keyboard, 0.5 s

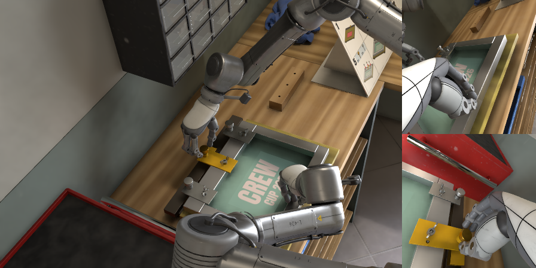R -103 1026 908, 0 100 0, -77 0 -63, 27, tips 15 29 134, 25 72 135, 7 72 135, -11 43 71. L 136 1048 734, 0 100 1, 36 1 -93, 0, tips 18 -44 133, 24 -57 134, 6 -59 134, -11 -61 131. Base. Camera 1926, -8 73 68, 99 11 0

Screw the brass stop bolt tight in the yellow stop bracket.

R> e5 x9 thumb 1 4 0 index 0 -5 0 middle 0 -4 0 L> z2
